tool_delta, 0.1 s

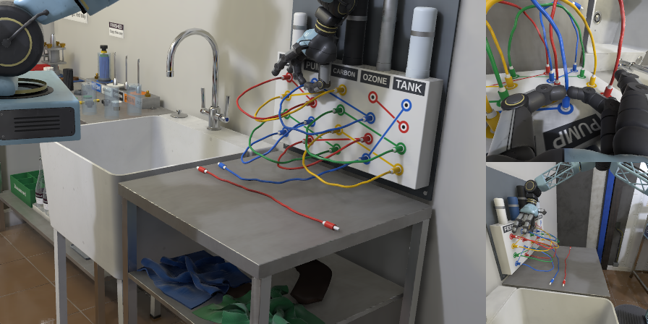R 191 331 1794, -21 92 34, -59 -39 70, 0, tips 0 -13 158, 30 94 176, 0 10 160, -30 95 176. Base. Camera 1436, 1 30 95, 100 -5 0

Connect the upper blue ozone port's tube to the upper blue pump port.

R498500500500500500500t500521485i500499500m500468475r500499500 B500500500
